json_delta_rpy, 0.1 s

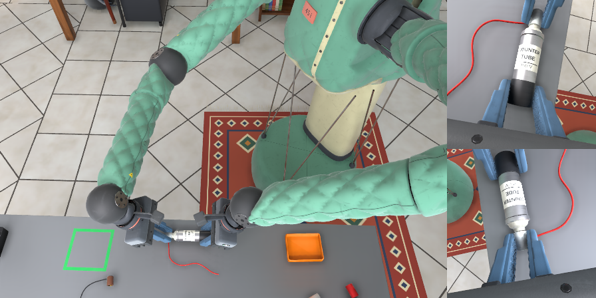R 839 254 23, -42 28 -86, 57 82 0, 15. L 755 312 21, 41 -29 -86, -57 -82 0, 29. Camera 899 625 933, -30 -47 -83, -84 55 -1

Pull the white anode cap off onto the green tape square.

{"right": {"position": {"x": 2.5, "y": -1.7, "z": 0.1}, "grip": 0.08}, "left": {"grip": 0.19}}
